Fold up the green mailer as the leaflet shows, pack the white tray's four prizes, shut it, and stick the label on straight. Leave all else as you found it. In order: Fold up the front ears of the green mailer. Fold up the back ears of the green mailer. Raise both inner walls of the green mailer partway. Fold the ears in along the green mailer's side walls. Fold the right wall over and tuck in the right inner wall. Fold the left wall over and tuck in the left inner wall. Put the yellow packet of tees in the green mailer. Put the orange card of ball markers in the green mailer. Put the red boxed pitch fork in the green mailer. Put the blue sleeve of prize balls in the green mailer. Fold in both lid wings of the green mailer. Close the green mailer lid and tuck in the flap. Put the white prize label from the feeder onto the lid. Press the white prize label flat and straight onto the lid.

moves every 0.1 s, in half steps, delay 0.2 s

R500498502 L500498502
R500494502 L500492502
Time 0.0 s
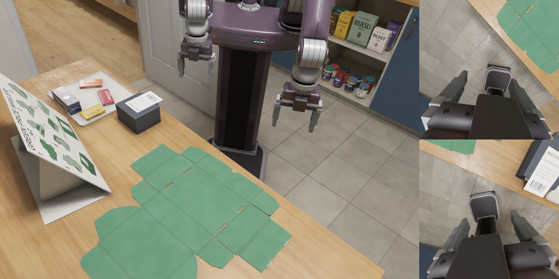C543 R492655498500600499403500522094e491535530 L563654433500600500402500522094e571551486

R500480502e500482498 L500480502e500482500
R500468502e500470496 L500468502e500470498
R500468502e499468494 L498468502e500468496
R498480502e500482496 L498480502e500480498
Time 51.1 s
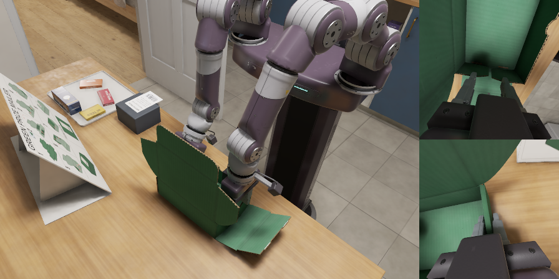C543 R476690414460580455426500567019e506576452 L521681380500600500567500574056e549564403

R500500502500500500497
hold
R502498500500500500497
R502498500
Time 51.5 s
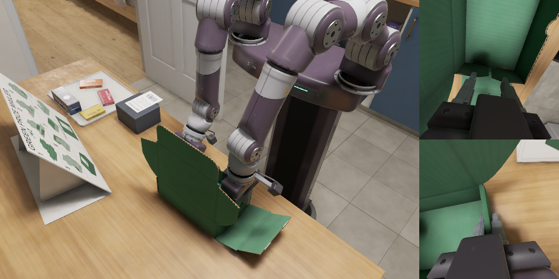C543 R476690415460580456426500567016e506576452 L521681380500600500567500574056e549564403

R502498500500500500497
hold
R502498500500500500497
hold
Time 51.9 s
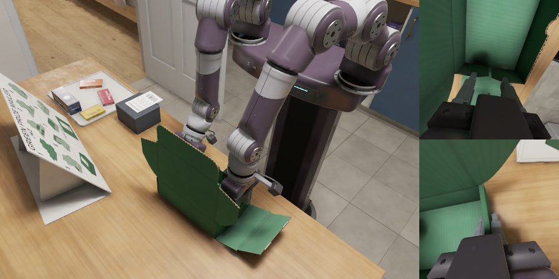C543 R476690415460580456426500567014e506576452 L521681380500600500567500574056e549564403

R502498500498500500497
hold
hold
R502500500
R502504500
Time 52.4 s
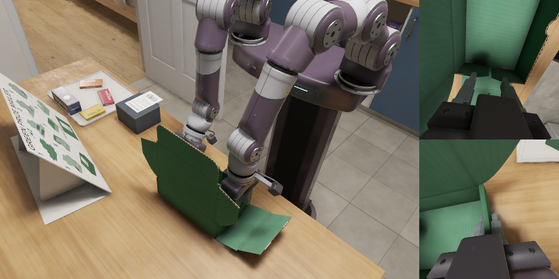C543 R476690415460580455426500567014e506576452 L521681380500600500567500574056e549564403

R502508500
R502510500500502500497
R502510500
R502514500
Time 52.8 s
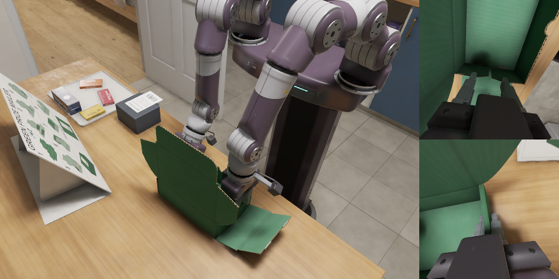C543 R476691415460580455426500567014e505577452 L521681380500600500567500574056e549564403

R502518500
R502522500
R502524500
hold
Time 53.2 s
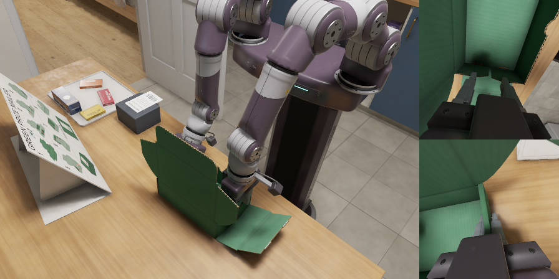C543 R476692415460580456426500567014e505578452 L521681380500600500567500574055e549564403

R500498498500500500500 L500500498500500500500
R500498498
hold
hold
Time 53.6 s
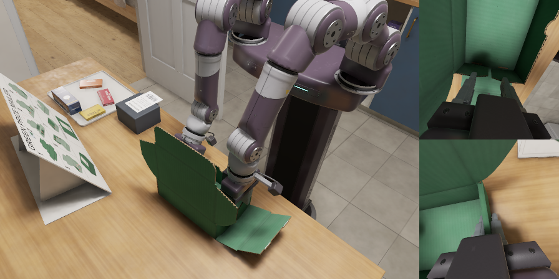C543 R476693414461581457426500567014e505578452 L521681379500600500567500575055e549564403

hold
hold
R500498502500500504496
R500498504501500506500 L504504503
R498496504503500508500 L504506503
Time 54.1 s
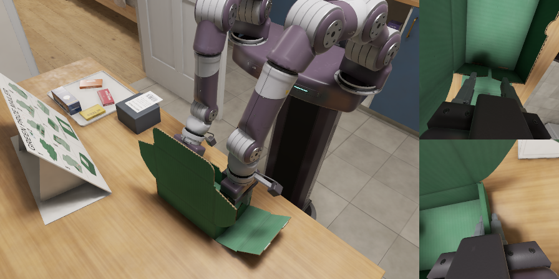C543 R476693414461581457426500567013e505578452 L520681379500600500567500574056e549564403

R498496502503500508500
hold
hold
hold
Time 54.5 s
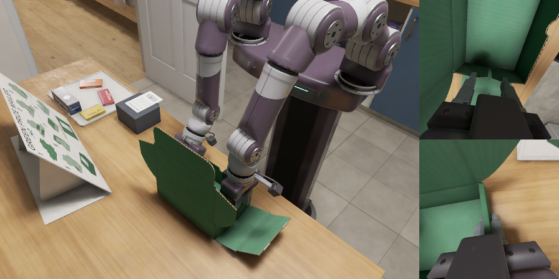C543 R476692415459581459426497567013e506577451 L521681379500600500567500574056e549564403

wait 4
R498498502501502506510
R498498502500502504506
hold
hold
R498500500500500504500
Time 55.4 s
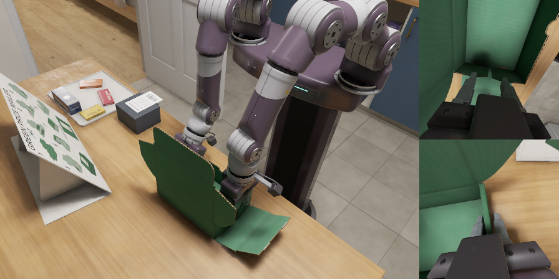C543 R476692415458581459426496567020e506577451 L521681379500600500567500574056e549564403

R498500502505500507500
R498500502507500509500
R500500502507500509500
R500500502
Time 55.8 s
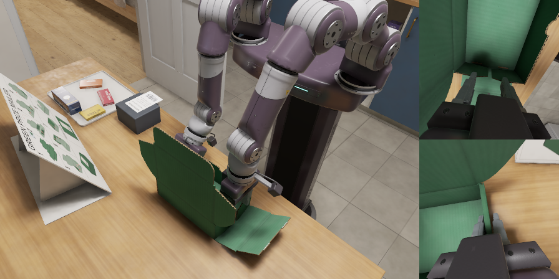C543 R475692415455581462426491567020e507578450 L521681379500600500567500574056e549564403

R500500502502500504500
hold
hold
hold
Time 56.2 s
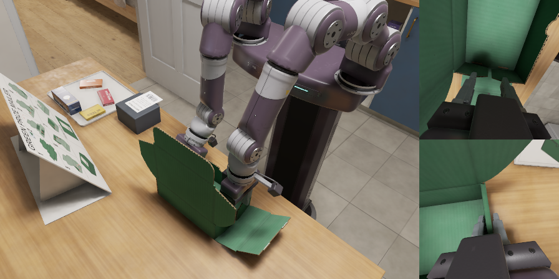C543 R475692415453580463427487567020e508578449 L521681379500600500567500574055e549564403

R500500502498500500497
hold
R500500502500500502497
hold
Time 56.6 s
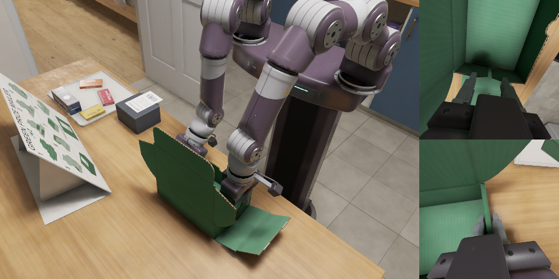C543 R475692415453580463426488567017e508578449 L521681379500600500567500574055e549564403

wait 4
R500504502500502502496
R500508502
R502510502
R502512504500500502506
R502514504
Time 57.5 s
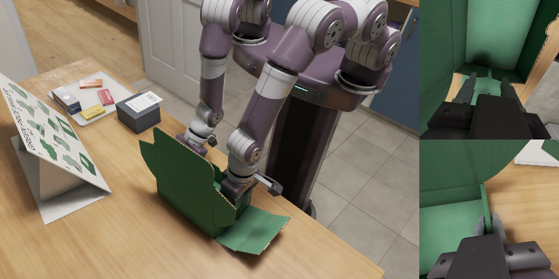C543 R475692415454580463427489567017e508578449 L521681379500600499567501574055e549564403

R502516504502500504500
R503518506
R505518505
hold
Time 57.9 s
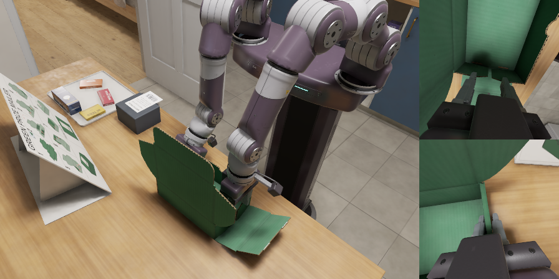C543 R475692415454581463426489567017e508578449 L521681379500600499567501574055e549564403

hold
hold
hold
hold
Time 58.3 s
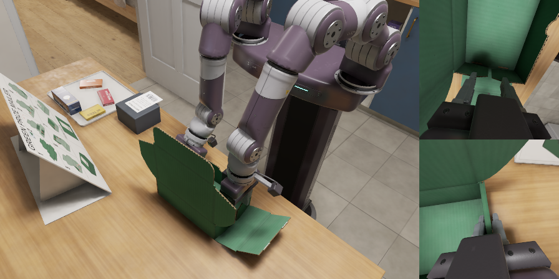C543 R475693415454581463427489567017e508578449 L521681379500600499567501574055e549564403

hold
hold
hold
R503516506501500506507 L502508504
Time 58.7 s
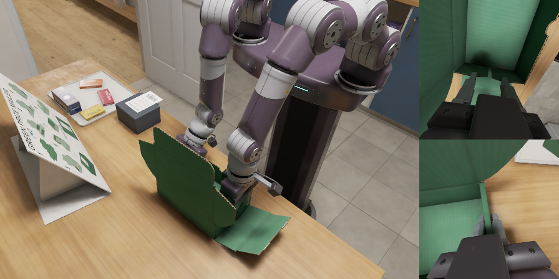C543 R475693415454581463427489567017e508578449 L521681379500600500567501574055e549564403

R503516508
L502510504
R503518508498500504500 L504512503
R503520508
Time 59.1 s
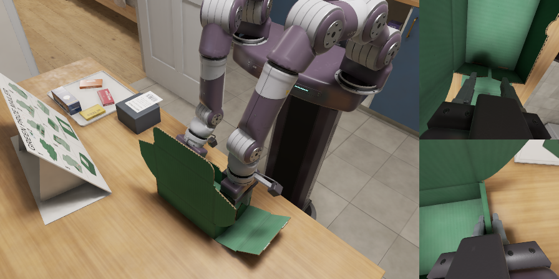C543 R475693415454581464427488567018e508578449 L521681379500600500567500574055e549564403

R503522508
R503522510
R503522510
hold
R503522510
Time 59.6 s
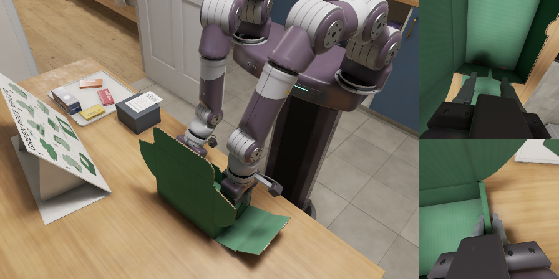C543 R475693415454581464427489567018e507579449 L520681379499600499567501574055e549564403

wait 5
R503518508499498506490 L512476501504470500500
R501514506499498506507 L521444493506438501494
R501512506 L533438476509422505500
L548456464511418505480
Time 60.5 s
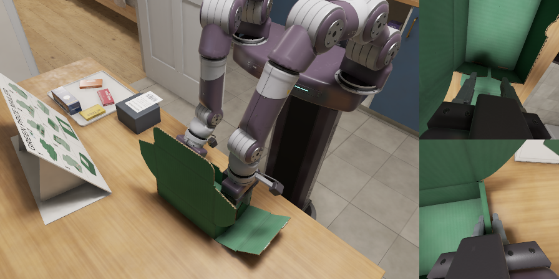C543 R475693415455581463427490567017e507579449 L522677379499600501555499584056e552560402

L555472455513416505500
L557484451517416504486
L558494449518418502500
L558504449518420502488
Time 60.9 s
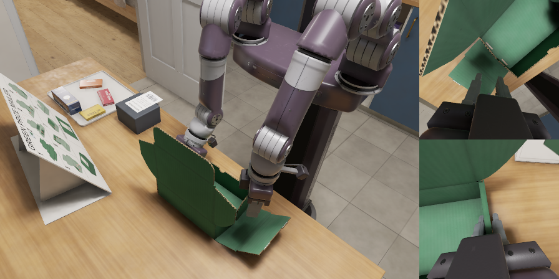C543 R475693415455581464427489567017e507579449 L532669370492599507496492600021e563554395

L557524451523424503500
L551548456525432505494
L535576470521452508500
R501512506499500506500 L513586492515474508500
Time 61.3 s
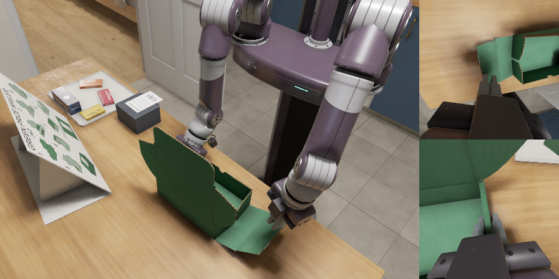C543 R475693415455581464427489567018e507579449 L545672359482597517442476578000e574562384

L480544520509490505500
L453488544502498504500
L440456556500500504500
L441452560503500506500
